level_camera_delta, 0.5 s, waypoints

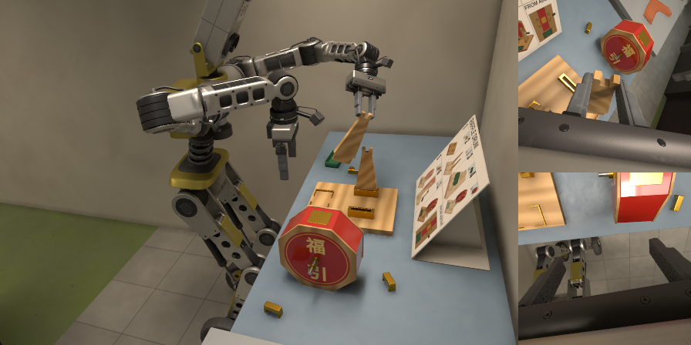R 23 505 933, 0 100 0, -23 0 -97, 110. L 262 470 1131, -17 63 -75, -90 -41 -13, 31. Base. Camera 808, -5 49 87, 99 11 0

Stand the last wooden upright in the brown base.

R500500500 L482584441477549456490 B500500500
